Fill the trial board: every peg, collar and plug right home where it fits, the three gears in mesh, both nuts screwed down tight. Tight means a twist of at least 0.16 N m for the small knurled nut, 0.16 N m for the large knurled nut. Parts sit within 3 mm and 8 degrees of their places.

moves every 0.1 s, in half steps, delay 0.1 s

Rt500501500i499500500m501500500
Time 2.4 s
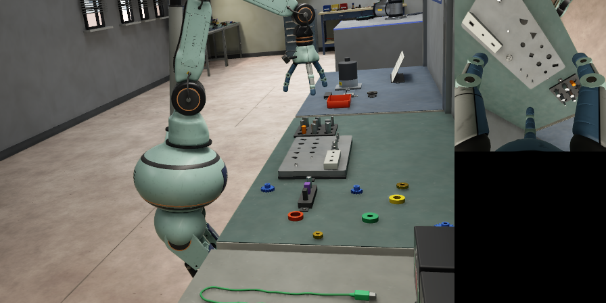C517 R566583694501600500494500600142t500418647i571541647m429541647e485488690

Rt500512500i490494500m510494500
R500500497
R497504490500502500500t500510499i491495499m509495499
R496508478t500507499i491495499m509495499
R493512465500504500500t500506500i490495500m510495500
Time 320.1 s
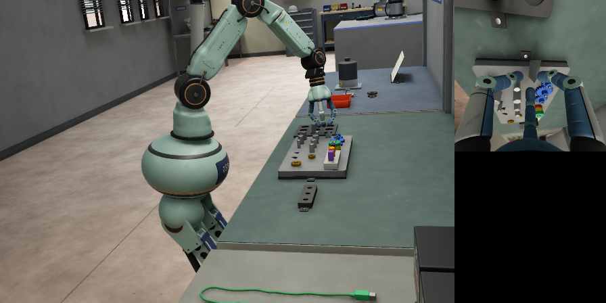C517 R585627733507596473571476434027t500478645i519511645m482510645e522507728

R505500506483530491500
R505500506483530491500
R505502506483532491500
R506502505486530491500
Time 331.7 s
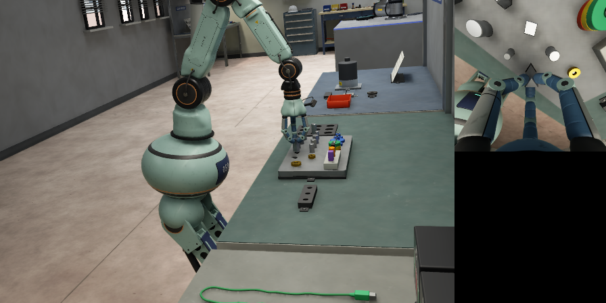C517 R551628688500600500497500400008t500489646i512507646m490506646e502495703

R500510500
R501510502
R501514502i486491492m515492491
R500500500
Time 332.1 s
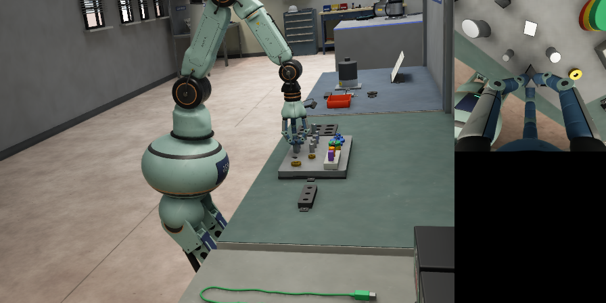C517 R551629688500600499497500400008t500489646i512507645m490506646e503495703

hold
hold
hold
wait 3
R500496500i485491491m515491491
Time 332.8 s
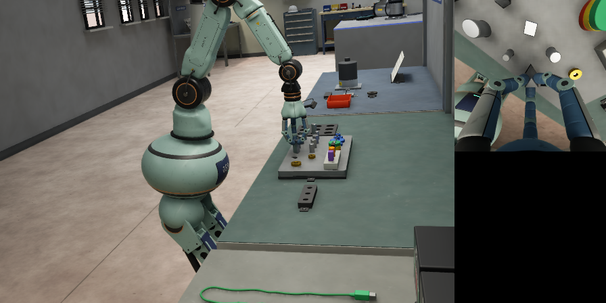C517 R551629688500600500497500400008t500489646i512507646m490506646e503495703

R499492498
R502488499
R500488500
hold
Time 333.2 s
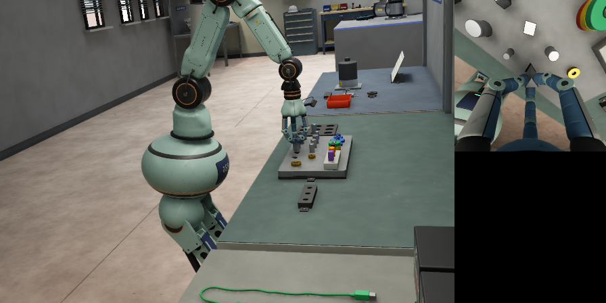C517 R551626688500600500497500400008t500489646i512507646m490506646e501494704

R500498500
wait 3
R500502500t500516491i480489487m519488486
R501506502500498500500i479488486m520487485
R501510502t500517490m521487485
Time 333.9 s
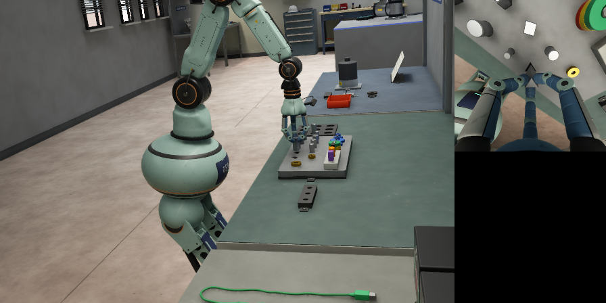C517 R551627688500600500497500400008t500490646i512507645m490506646e502494704

R500512500
R500512500
R500512500
R500512500
